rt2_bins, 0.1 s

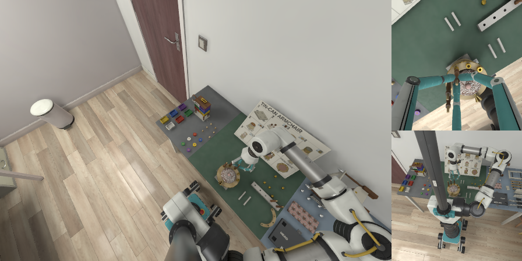R 408 13 985, -9 0 -100, -90 -42 8, 7, tips 0 -10 199, 9 5 199, -9 5 199. Base. Camera 113 41 1774, 30 33 -89, 74 -68 0

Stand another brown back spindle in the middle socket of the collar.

0 128 128 128 128 123 128 255 128 128 128 128 128 128 128 128 128 128 128 128
